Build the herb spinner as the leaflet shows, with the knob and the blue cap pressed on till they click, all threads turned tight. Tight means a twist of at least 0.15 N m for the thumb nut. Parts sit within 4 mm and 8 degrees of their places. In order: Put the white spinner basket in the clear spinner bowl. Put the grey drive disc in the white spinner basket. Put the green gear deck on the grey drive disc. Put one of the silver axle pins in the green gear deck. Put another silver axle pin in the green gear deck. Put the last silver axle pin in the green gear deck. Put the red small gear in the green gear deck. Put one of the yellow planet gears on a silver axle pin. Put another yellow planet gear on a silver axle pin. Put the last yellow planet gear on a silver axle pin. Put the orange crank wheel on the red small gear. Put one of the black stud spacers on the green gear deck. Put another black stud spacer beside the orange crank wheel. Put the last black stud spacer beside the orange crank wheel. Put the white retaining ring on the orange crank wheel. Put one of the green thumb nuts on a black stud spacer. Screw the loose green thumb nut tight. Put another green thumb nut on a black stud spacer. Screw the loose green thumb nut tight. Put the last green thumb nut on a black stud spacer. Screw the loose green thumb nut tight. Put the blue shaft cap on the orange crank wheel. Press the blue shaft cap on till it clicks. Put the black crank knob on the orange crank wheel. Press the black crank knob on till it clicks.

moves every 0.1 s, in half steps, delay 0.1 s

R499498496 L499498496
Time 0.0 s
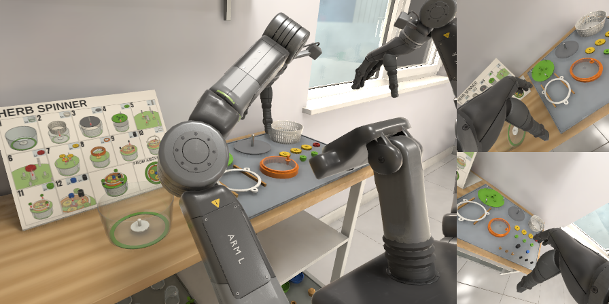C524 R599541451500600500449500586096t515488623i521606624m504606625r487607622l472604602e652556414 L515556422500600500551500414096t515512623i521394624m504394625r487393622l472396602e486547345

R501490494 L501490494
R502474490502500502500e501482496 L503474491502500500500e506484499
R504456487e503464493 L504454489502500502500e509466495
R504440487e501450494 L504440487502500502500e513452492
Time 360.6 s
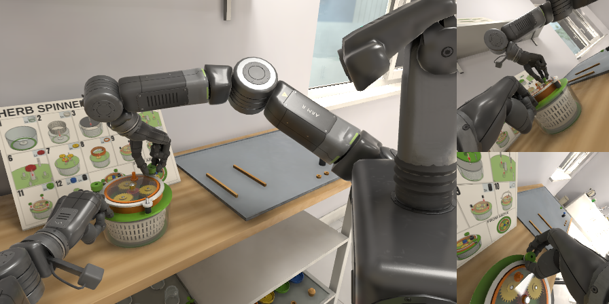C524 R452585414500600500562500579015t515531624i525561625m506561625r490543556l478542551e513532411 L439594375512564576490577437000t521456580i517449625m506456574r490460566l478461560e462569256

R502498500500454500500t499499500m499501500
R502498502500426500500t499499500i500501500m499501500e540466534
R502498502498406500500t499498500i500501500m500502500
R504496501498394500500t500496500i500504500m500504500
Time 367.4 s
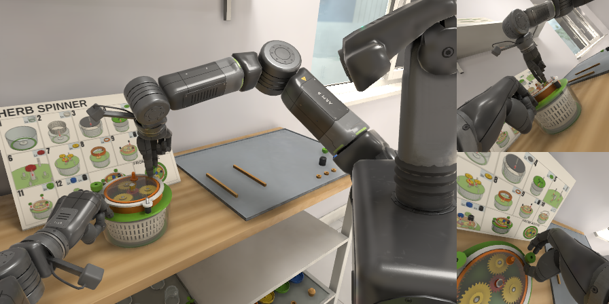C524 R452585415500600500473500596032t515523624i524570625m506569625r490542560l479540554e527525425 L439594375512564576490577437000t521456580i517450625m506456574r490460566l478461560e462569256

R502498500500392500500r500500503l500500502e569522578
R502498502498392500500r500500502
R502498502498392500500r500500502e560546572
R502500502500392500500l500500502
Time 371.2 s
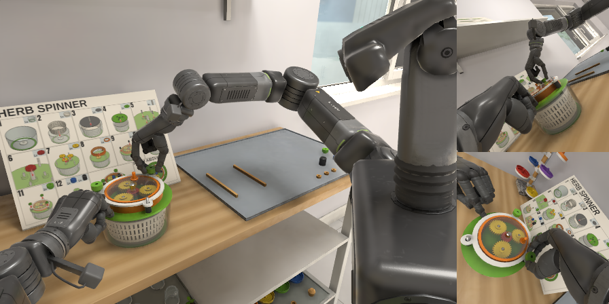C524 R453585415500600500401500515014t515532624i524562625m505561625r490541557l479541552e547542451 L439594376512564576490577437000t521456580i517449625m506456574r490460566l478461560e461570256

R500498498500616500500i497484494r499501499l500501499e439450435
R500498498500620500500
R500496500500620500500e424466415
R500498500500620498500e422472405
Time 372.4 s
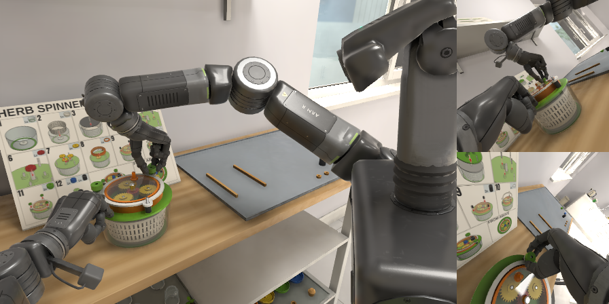C524 R452585414500600500563500578014t515532624i524561625m505561625r490542556l478542551e513533411 L439594375512564576490577437000t521456580i517449625m506456574r490460566l478461560e462570256

Li500502499
hold
R502498500500498500500t502515495i498492497m500493497 L502506500
Rt499500500i500499500m500499500
R502498500500486500500t500499500i500501500m500501500
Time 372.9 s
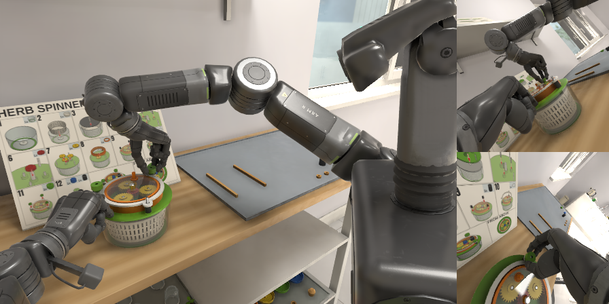C524 R452585414500600500563500578016t515531624i524562625m505561625r490542556l478542551e513533411 L439594375512564576490577437000t521456580i517449625m506456574r490460566l478461560e462570256

R502498500500466500500t500499500i500501500m500501500
R502498502500440500500t500499500i500502500m500502500e532470525
R502498502500414500500t500498500i500502500m500503500
R502498502500398500500t500494500i500506500m500507500r500500503l500498502
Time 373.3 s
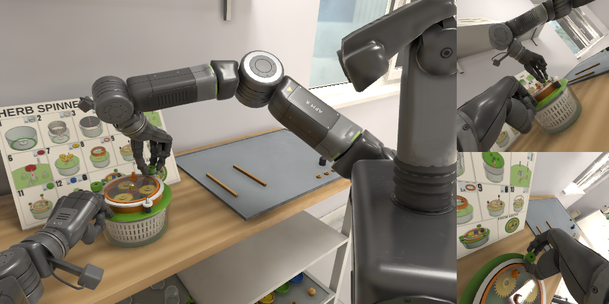C524 R452585415500600500529500596022t515528624i524564626m505564625r490542556l478542551e519528416 L439594375512564576490577437000t521456580i517449625m506456574r490460566l478461560e462570256

R502498500500392500500t500494500m501506500r500499504l501497503e565476567
R502498500500392500500t500497500r501497504l501498505
R504498499500392500500m501501500r500499505
R502498502498394500500t500501500r500500504e569518580
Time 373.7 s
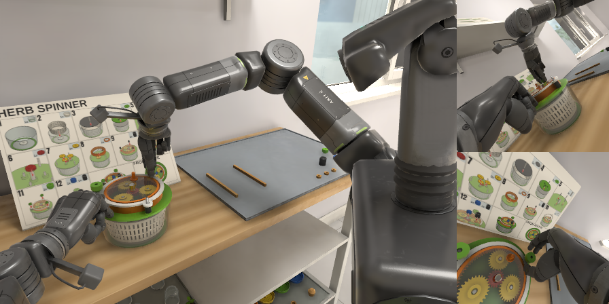C524 R452585414500600500456500590032t515523624i524570626m506570625r490540562l479539556e532525431 L439594375512564576490577437000t521456580i517449625m506456574r490460566l478461560e462570256

R502498502498392500500r500501503l500500502
R502498500500392502500i499500500r500500502e562540573
R502498500500392502500r500500502l500500502
R502498502500392500500
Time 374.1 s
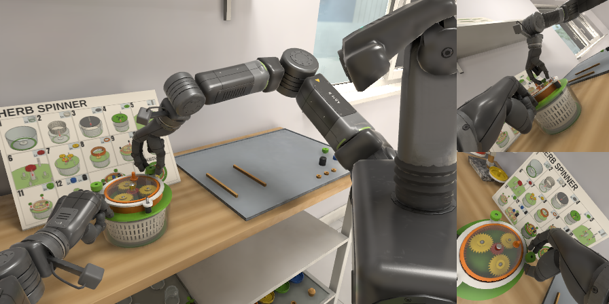C524 R452585414500600500406500535031t515524624i524570626m506570625r490540565l478539558e545532445 L439594375512564576490577437000t521456580i517450625m506456574r490460566l478461560e462569256

R500498502498396500500
R500498502498400500500e503570534
R500498500500400500500e480592525 Le499502504
R500500500500396500500e461590510
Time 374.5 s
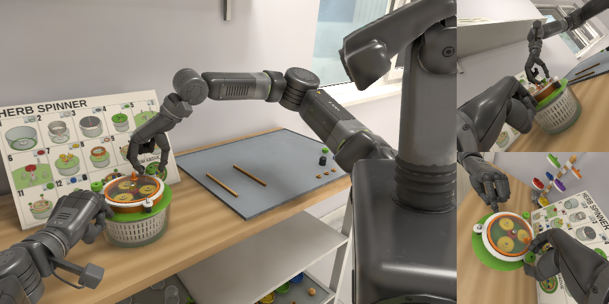C524 R452584414500600500406500466031t515524624i523570626m506570625r490540566l478539559e546547453 L439594376512564576489577437000t521456580i517450625m506456574r490460566l478461560e462569256

R502502502500392500500
R502500500500392500500
R502498498500390500500
R499498496500394500500 Li500501499
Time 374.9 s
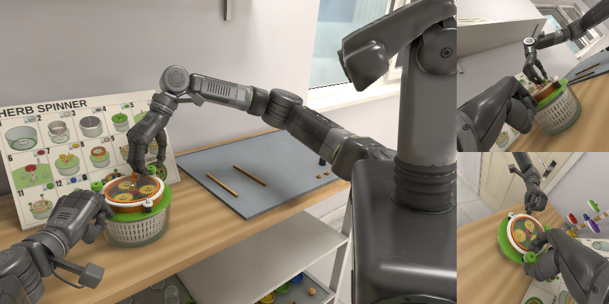C524 R453585415500600500446500416031t515524624i523570626m506569625r490540566l478539559e538556451 L439594376512564576490577437000t521456580i517450625m506456574r490460566l478461560e461569256

R499498496500410500500e421494435
R502498498500432500500
R504498499500464502500
R504498499500486500500
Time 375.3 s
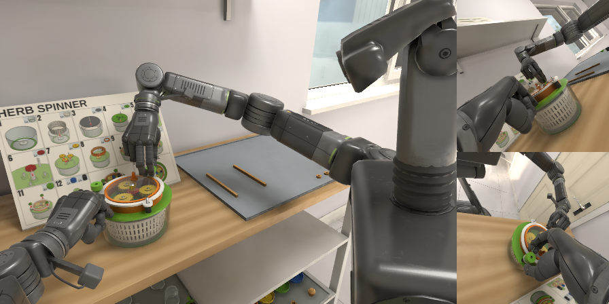C524 R452585415500600499499499400031t515524624i523570626m506570625r490540566l478539559e523556440 L439594376512564576490577437000t521456580i517449625m506456574r490460566l478461560e461569256

R502498500502498500500
hold
hold
Li500501499
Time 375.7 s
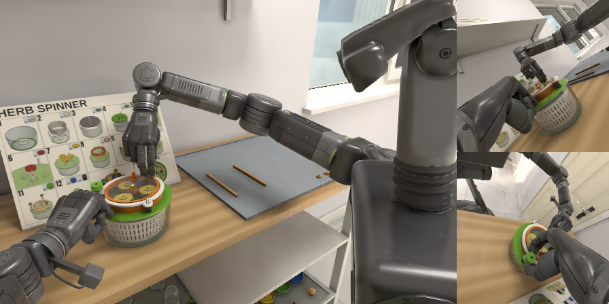C524 R452585414500600500502500400031t515524624i523570626m506570625r490540566l478539559e522556439 L439594376512564576489577437000t521456580i517449625m506456574r490460566l478461560e461569256

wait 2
R500498500500502500500t500503500i500495500m500496500
Rt500504500i500494500m500495500 Li500501499
R500498500500504500500t500504500i500494500m500495500 Li500501499
R500498500500506500500t500504500i500494500m500495500
R502500500500508500500t500503500i500494500m500495500 Li500501499
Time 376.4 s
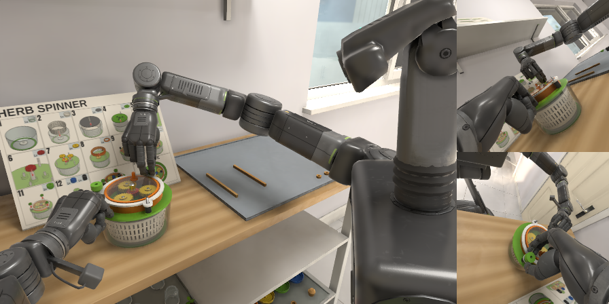C524 R452585415500600500500500400023t515527624i523564626m506565625r490540566l478539559e522556439 L439594376512564576490577437000t521456580i517449625m506456574r490460566l478461560e461569256

R502500500500514500500t500501500i500499499m500495500 Li500501499
R502500500500530500500i500498499m500499500e526498524 Li500501499
R502500500500552500500t501512497i499492497m500495497r500500499 Li500501499
R502498502500580500500t502522493i498487496m499491495r500500497l501501498 Li500501499
